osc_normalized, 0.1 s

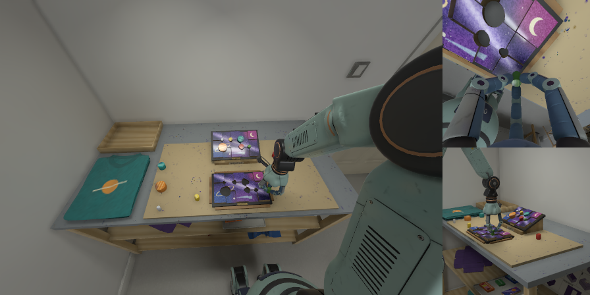R 344 -22 82, 0 0 -100, 7 -100 0, 15, tips 0 -15 146, 13 8 146, -13 8 146. Base. Camera 52 206 678, 68 -4 -74, -6 -100 0

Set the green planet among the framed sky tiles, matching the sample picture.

[0.016, 0.037, 0.000, -0.002, 0.001, 0.249, 1.00, 0.000, 0.000, 0.000, 0.000, 0.000, 0.000, 0.000, 0.000, 0.000, 0.000, 0.000, 0.000]
